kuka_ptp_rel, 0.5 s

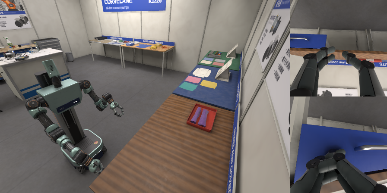R joints 49 -1 42 24 -41 -121, 828 -164 716, 77 28 -58, -35 94 0, 0, tips 0 7 134, 12 -32 61, -12 -32 61. L joints 16 12 130 9 -95 -82, 569 270 858, 77 1 -64, -2 100 0, 17, tips 0 18 146, 12 -16 147, -12 -17 147. Torso joints 513. Base. Camera 1355 -392 1716, -50 67 -55, 81 58 -2

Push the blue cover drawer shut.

R: PTP_REL {A1 1.86, A2 -0.03, A3 -3.67, A4 0.87, A5 1.56, A6 -1.13}
R: SET_thumb({thumb_x 0.0, thumb_y -0.3, thumb_z 0.2})
R: SET_index({index_x 0.0, index_y -3.0, index_z 0.9})
R: SET_middle({middle_x 0.0, middle_y 1.1, middle_z 0.8})
L: PTP_REL {A1 0.10, A2 -0.05, A3 -0.35, A4 -0.01, A5 0.14, A6 -0.08}
